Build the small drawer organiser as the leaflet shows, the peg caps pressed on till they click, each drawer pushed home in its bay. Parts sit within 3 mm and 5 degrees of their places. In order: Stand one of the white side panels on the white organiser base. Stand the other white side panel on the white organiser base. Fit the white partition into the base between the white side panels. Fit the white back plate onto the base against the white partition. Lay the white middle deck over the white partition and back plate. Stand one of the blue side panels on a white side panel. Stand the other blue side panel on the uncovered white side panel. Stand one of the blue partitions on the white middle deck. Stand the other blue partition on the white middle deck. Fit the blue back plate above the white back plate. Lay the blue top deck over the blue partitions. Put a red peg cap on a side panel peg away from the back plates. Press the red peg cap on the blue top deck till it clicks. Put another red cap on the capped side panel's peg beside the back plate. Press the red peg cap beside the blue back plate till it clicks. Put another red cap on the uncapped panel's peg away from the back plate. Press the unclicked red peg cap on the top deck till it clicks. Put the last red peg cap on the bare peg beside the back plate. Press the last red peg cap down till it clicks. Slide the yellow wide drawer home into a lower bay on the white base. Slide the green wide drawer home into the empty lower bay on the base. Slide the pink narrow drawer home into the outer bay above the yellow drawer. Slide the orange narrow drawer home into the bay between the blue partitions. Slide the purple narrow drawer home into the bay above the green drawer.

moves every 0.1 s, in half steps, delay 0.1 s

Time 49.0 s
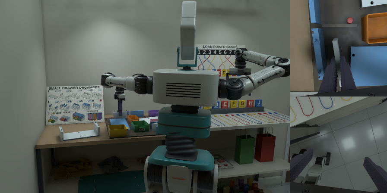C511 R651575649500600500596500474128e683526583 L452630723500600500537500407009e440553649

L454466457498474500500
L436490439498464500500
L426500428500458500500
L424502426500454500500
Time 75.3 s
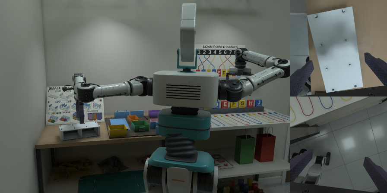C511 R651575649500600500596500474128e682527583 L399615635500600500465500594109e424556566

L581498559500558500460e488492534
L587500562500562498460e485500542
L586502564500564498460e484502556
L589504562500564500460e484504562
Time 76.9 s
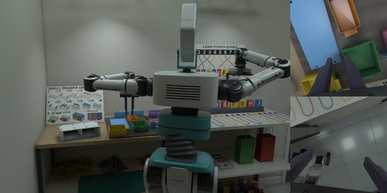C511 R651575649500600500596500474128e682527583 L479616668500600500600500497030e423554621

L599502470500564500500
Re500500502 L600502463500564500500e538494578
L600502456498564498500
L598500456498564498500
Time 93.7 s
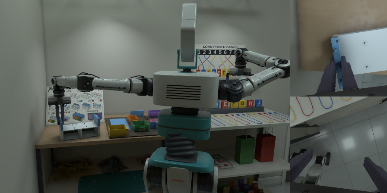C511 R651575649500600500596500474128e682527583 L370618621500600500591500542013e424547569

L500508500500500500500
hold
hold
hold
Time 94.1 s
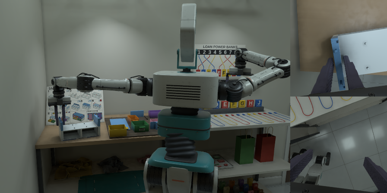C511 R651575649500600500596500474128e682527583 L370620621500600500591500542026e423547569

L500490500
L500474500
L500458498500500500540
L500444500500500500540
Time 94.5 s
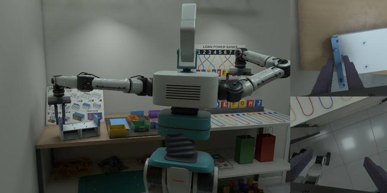C511 R651575649500600500596500474128e682527583 L370616621500600500591500542026e424545568

L511440505500506500540
L530442511500518500540e506486489
L557454521500534500540
L581470532500550500540
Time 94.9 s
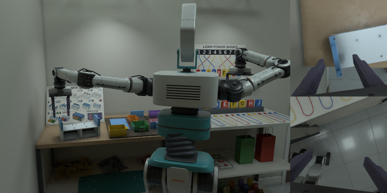C511 R651575649500600500596500474128e682527583 L375603623500600500594500533088e425542566

L596484537500560500526
L602494539500562498500
L604502539498562498500e502510492
L604506539498562498500e498512500
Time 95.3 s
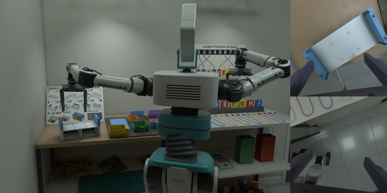C511 R651575649500600500596500474128e682527583 L396600631499600500599501489125e427541562

L604508541500562498500e494512507
L604510541500562498500e491512514
L604512539500564498500e489508524
L603512537500564498500e485512530
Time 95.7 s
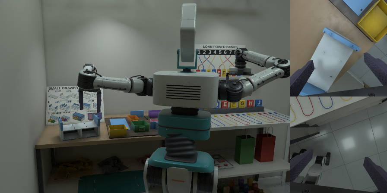C511 R651575649500600500596500474128e682527583 L416601638499600500587501450125e426543564

L603510535500562498500
L605510535500562498500
L605512533498562498500
L604512531498562498500
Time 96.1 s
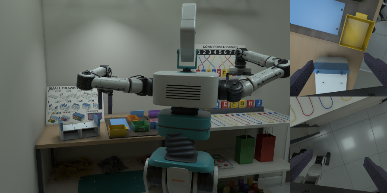C511 R651575649500600500596500474128e682527583 L441604647499600500548501412125e421545576

L604512529500562498500e482520580
L604510529500560498500
L605510527500560498500
L607510525500562498500
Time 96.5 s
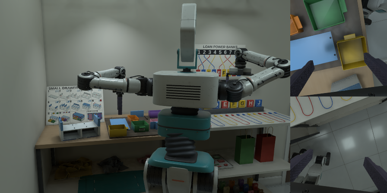C511 R651575649500600500596500474128e682527583 L464606653499600500503500400125e419549597

L607510525500562498500
L606510523498562498500
L606510521500562498500
L606512521500560500500
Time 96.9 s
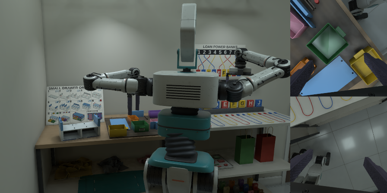C511 R651575649500600500596500474128e682527583 L485608657500600500462500407125e422553618

L606514521500560500500
L602516520500558498500e572524604
L599518517500556498500
L597520517500556498500
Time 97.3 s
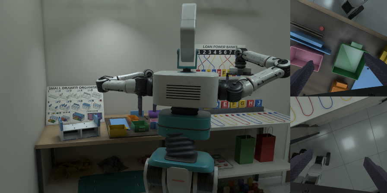C511 R651575649500600500596500474128e682527583 L510612662500600500422500438125e441561649

L590526518500552498500
L582534516500548498500
L563538512500536500500
L538538506502522500500
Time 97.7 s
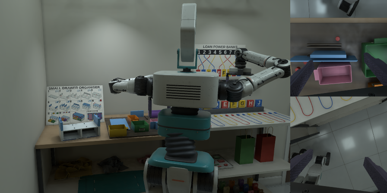C511 R651575649500600500596500474128e682527583 L529618665500600499404500472125e457567661

L518528504502510498500
L506514501
hold
hold
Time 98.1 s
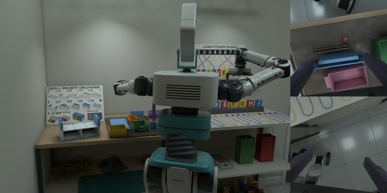C511 R651575649500600500596500474128e682527583 L533623666500600500402500478125e459569662

hold
L500510502
L502524502
L502534502
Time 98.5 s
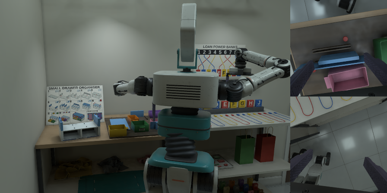C511 R651575649500600500596500474128e682527583 L533626666500600500402500478125e459570662

L502536500
L500534500
L500526500500500500460
L498516500500500500460
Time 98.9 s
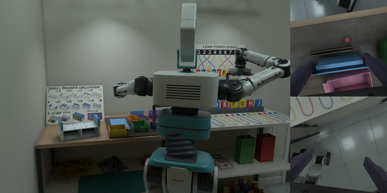C511 R651575649500600500596500474128e682527583 L533633666500600500402500478125e459573661

L500506500500500500460
L500500500
L500498500500500500460
L500498500500500500490
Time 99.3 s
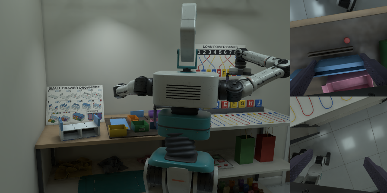C511 R651575649500600500596500474128e682527583 L533634666500600500402500478108e458573661

L500496500500500500490
L500482500500500500490
L500464500
L496436499500498500500
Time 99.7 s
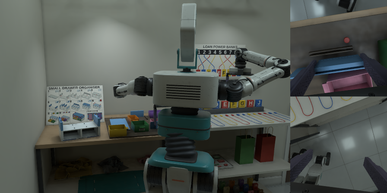C511 R651575649500600500596500474128e682527583 L533630666500600500402500478108e459571661

L492412498500496500500
L480400496500494500500e487436503
L469400491498488500500e475424494
L454406488498480500500e460424479
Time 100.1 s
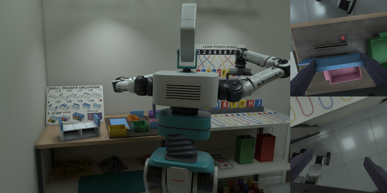C511 R651575649500600500596500474128e682528583 L529609665500600501404501473108e455559661

Re500490498 L436414484498474500500e447440464
L420432481500470500500e436460447
L409450476500464502500
L403466477498460502500
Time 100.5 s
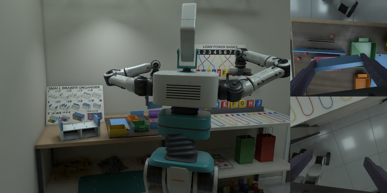C511 R651575649500600500596500474128e682527583 L515595662501600501411501455108e445550654

L397480475498458502500
L393492475500458502500
L393500475500458502500
L393504473498456502500
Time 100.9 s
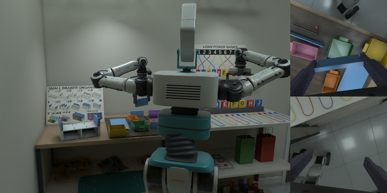C511 R651575649500600500596500474128e682527583 L490591656501600500432501427108e425551627

L393504475500456502500
L393502475500458502500
L393504473500458500500
Re500500498 L395504473500458500500e496488376
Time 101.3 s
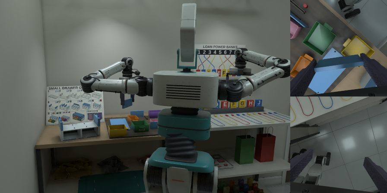C511 R651575649500600500596500474128e682527583 L466592650501600500460501409108e419553599

L395504475500458502500e507468383
L395502475500458502500e518450389
L395504475500456502500e528438402
L395506475500458502500e532438421
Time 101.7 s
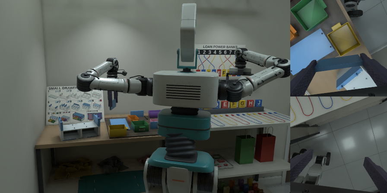C511 R651575649500600500596500474128e682527583 L443593645501600500491500400108e422543575

L396508477502460502500e527460440
L401516476502460502500
L407526478500462502500
L414536479500466502500
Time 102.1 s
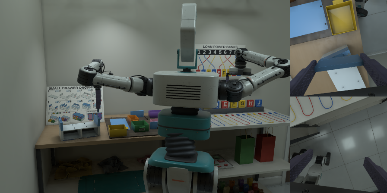C511 R651575649500600500596500474128e682527583 L421596640501600500521500402108e426538565

L422546483500468502500
L437560486500474502500
L455568490500482502500
L475560494500490500500
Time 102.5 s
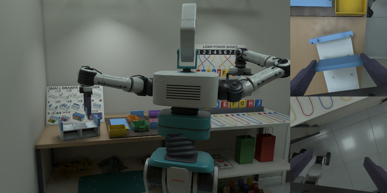C511 R651575649500600500596500474128e682527583 L407608636500600500540500408108e427539564

L490546498e496518499
L498524500e498512498
hold
hold
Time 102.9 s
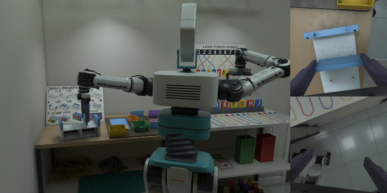C511 R651575649500600500596500474128e682527583 L405615636500600500541500409108e426541564

hold
L500506500
L500514502500500502500
L500516502
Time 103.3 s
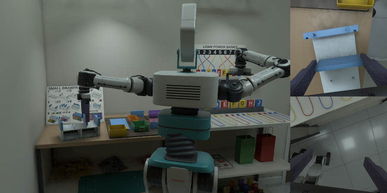C511 R651575649500600500596500474128e682527583 L405616636500600500541500409108e426541564

L500516500
L500514500
L500510500
L500506500
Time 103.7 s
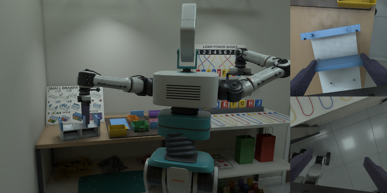C511 R651575649500600500596500474128e682527583 L405619636500600500541500409108e426542565

hold
hold
L500506500500500500513
hold
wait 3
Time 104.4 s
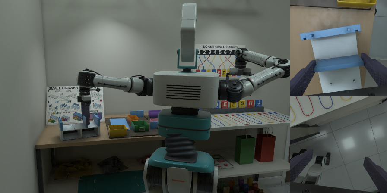C511 R651575649500600500596500474128e682527583 L405619636500600499541500409121e426542565

hold
L502490500
L500476500
L500460500
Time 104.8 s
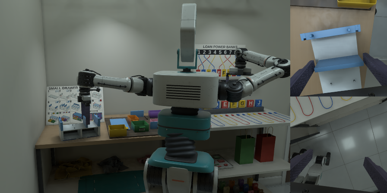C511 R651575649500600500596500474128e682527583 L406618636500600500541500409121e426541565

L500446500
L507446514e499492506
L519454535e488502528
L532472558e482500547
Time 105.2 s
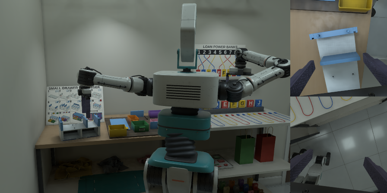C511 R651575648500600500596500474128e682527583 L408606640499600500541500409121e425540567

L543494577e478500563
L548508588e476510574
L550510591
L550510589
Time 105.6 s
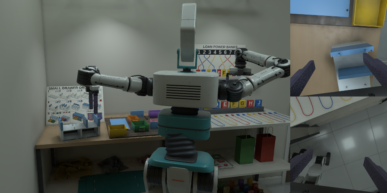C511 R651575649500600500596500474128e682526583 L418606658500600499541499409121e421541583

L548510588
L548510588502502498500
L550510589
L550510589
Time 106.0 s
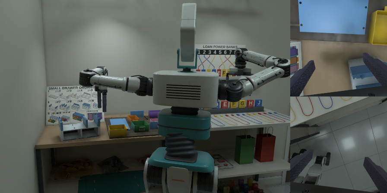C511 R651575649500600500596500474128e682526583 L429608677500600499541499409121e419546603

L548510588
L548510588
L548510588
L547514586
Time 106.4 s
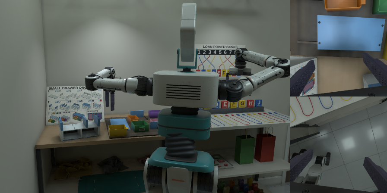C511 R651575649500600500596500474128e682526583 L440610696501600499541499409121e424555624

L544522579
L534528561502502500500
L517534532
L506528511
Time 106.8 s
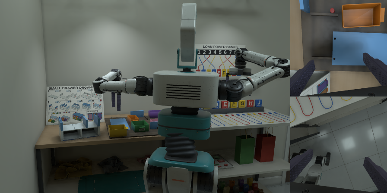C511 R651575649500600500596500474128e682526583 L447616709501600499540499408121e431561637

hold
hold
hold
B500500495
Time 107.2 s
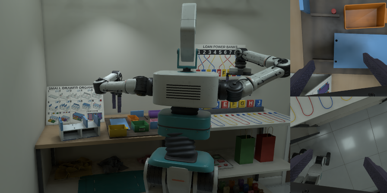C511 R651575649500600500596500474128e682526583 L447618710500600500540500408121e431561637

B500500481
L502500500 B500500465
R502500498 B500500456
R502500498 L502500500 B500500459
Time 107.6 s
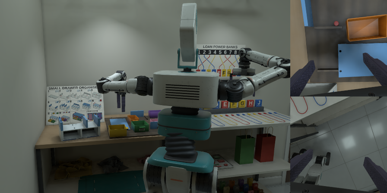C511 R657575641500600500594500467128e683526576 L458618717501600500533500406121e435561643

B500500473
hold
R498500502 L496500499
hold
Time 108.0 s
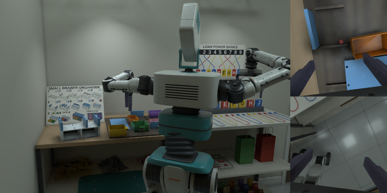C511 R661575634500600500592500461128e683526564 L468618722500600500527500404121e442561653

hold
hold
hold
hold
L502490502500500500460
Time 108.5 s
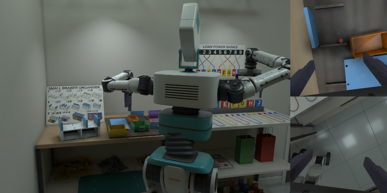C511 R661575634500600500592500461128e683526565 L467618722501600500527500404121e441561652

L508482510500500500460
L522488529500500500460
L535502547
L544512559500500500460
